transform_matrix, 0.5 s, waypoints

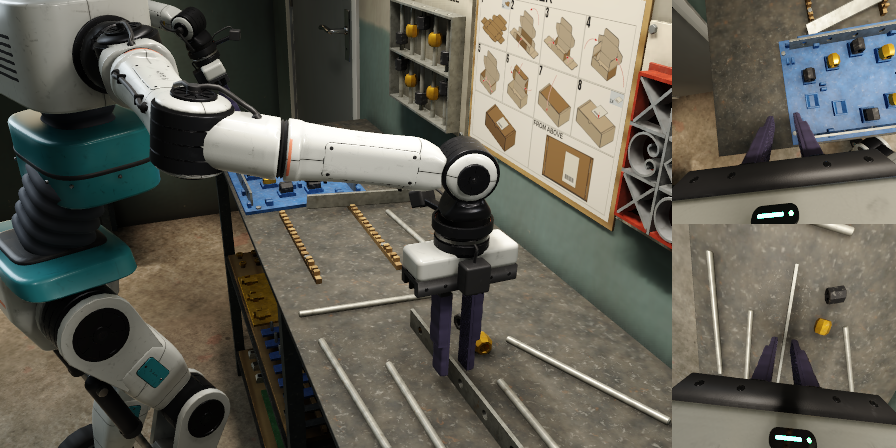R 188 -737 30, -1 -1 -100, 92 -40 0, 25. L 493 181 83, 34 -15 -93, -42 -91 0, 36. Base. Camera -365 -1151 552, 59 68 -43, 75 -67 -2
right matrix: 0.401 0.916 -0.008 0.188 0.916 -0.401 -0.007 -0.737 -0.009 -0.004 -1.000 0.030; gripper: 0.025
left matrix: 0.841 -0.422 0.338 0.493 -0.393 -0.906 -0.155 0.181 0.372 -0.003 -0.928 0.083; gripper: 0.036
base: 0.000 0.000 0.000

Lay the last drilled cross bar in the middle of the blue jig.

right matrix: 0.402 0.916 -0.006 0.187 0.916 -0.402 -0.008 -0.737 -0.010 -0.002 -1.000 0.029; gripper: 0.000
left matrix: 0.841 -0.422 0.338 0.493 -0.393 -0.906 -0.154 0.181 0.371 -0.003 -0.928 0.083
